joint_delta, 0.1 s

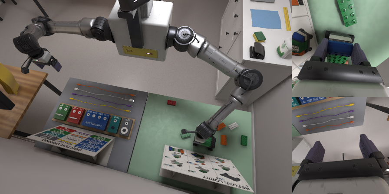R joints -1 87 29 126 104 -114 39, 316 -450 435, 0 0 -100, 0 -100 0, 94. L joints 72 69 -104 101 77 -61 -59, 436 436 81, 0 0 -100, -100 8 0, 62. Torso joints 377. Camera 689 230 1110, -40 -16 -90, -23 97 -7

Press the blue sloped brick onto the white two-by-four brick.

L494497499493497508498490
